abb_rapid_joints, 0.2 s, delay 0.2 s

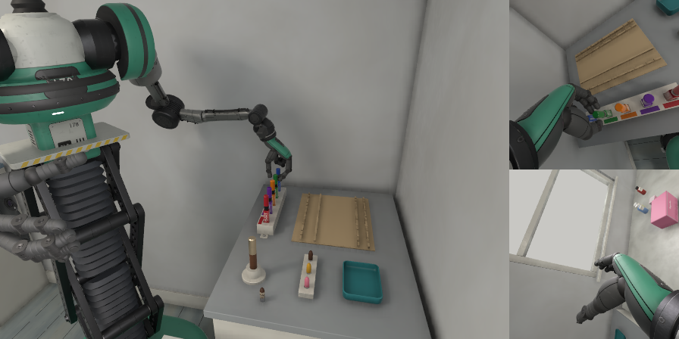R joints 0 0 4 121 36 -40 80, 535 -148 435, 59 79 17, 79 -53 -30, 96, tips 15 -12 123, 21 106 124, 4 106 125, -13 107 122, -28 104 102. L joints -27 24 37 105 27 -74 20, 254 537 115, -18 -18 -97, -70 -67 25, 20, tips 15 -30 124, 24 -66 125, 5 -64 125, -10 -40 61, -21 -39 55. Torso joints 446. Base. Camera 931 -231 610, -65 64 -42, 71 70 -4
T_ROB_R: MoveAbsJ [0.1,-0.3,3.8,121.2,35.9,-39.9,80.0], vmax, fine, tool0;
T_ROB_R: g_MoveTo 96.0;
T_ROB_R: Set_thumb [15.0,-12.0,123.1];
T_ROB_R: Set_index [21.1,105.6,124.2];
T_ROB_R: Set_middle [4.0,106.2,125.3];
T_ROB_R: Set_ring [-12.5,106.7,121.6];
T_ROB_R: Set_little [-28.1,104.4,102.2];
T_ROB_L: MoveAbsJ [-26.8,24.4,37.2,105.5,27.4,-73.5,19.8], vmax, fine, tool0;
T_ROB_L: g_MoveTo 20.1;
T_ROB_L: Set_thumb [15.3,-29.9,123.6];
T_ROB_L: Set_index [24.2,-65.9,125.2];
T_ROB_L: Set_middle [5.4,-64.0,124.7];
T_ROB_L: Set_ring [-9.7,-39.7,61.2];
T_ROB_L: Set_little [-21.1,-39.1,55.3];
Set_torso [445.7];
Set_base [0.0,0.0,0.0];

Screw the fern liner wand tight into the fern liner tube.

T_ROB_L: MoveAbsJ [-15.1,15.9,37.0,105.0,4.3,-89.5,56.0], vmax, fine, tool0;
T_ROB_L: g_MoveTo 11.3;
T_ROB_L: Set_thumb [15.3,-33.0,124.6];
T_ROB_L: Set_index [23.8,-59.8,125.4];
T_ROB_L: Set_middle [6.5,-60.0,125.7];
T_ROB_L: Set_ring [-9.8,-40.7,65.6];
T_ROB_L: Set_little [-21.1,-39.1,59.9];
Set_base [0.1,0.0,0.0];
